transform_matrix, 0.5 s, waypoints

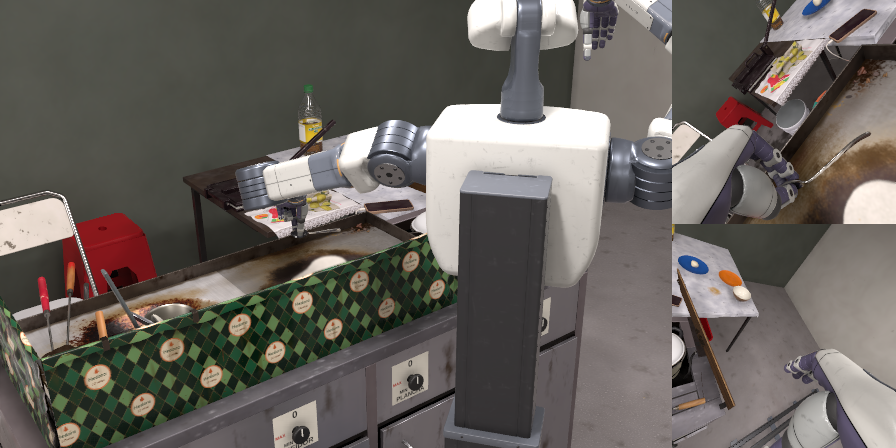R 641 -82 800, 0 0 -100, 100 0 0, 96, tips 15 -12 123, 21 106 124, 4 106 125, -13 107 122, -28 104 102. L 544 618 310, 0 0 -100, -85 -52 0, 0, tips 15 -39 124, 23 -51 126, 6 -52 124, -10 -42 56, -22 -42 51. Base. Camera -1330 -143 1236, 86 30 -41, 31 -95 -4
right matrix: -0.001 1.000 0.000 0.641 1.000 0.001 0.001 -0.082 0.001 0.000 -1.000 0.800; gripper: 0.096; thumb: 0.015 -0.012 0.123; index: 0.021 0.106 0.124; middle: 0.004 0.106 0.125; ring: -0.013 0.107 0.122; little: -0.028 0.104 0.102
left matrix: 0.519 -0.855 0.000 0.544 -0.855 -0.519 -0.002 0.618 0.002 0.002 -1.000 0.310; gripper: 0.000; thumb: 0.015 -0.039 0.124; index: 0.023 -0.051 0.126; middle: 0.006 -0.052 0.124; ring: -0.010 -0.042 0.056; little: -0.022 -0.042 0.051
base: 0.000 0.000 0.000

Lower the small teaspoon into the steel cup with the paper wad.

right matrix: -0.001 1.000 -0.001 0.642 1.000 0.001 0.000 -0.082 0.000 -0.001 -1.000 0.800
left matrix: 0.583 -0.725 -0.366 0.406 -0.719 -0.671 0.184 0.649 -0.379 0.156 -0.912 0.412; thumb: 0.017 -0.052 0.120; index: 0.022 -0.043 0.123; middle: 0.005 -0.047 0.122
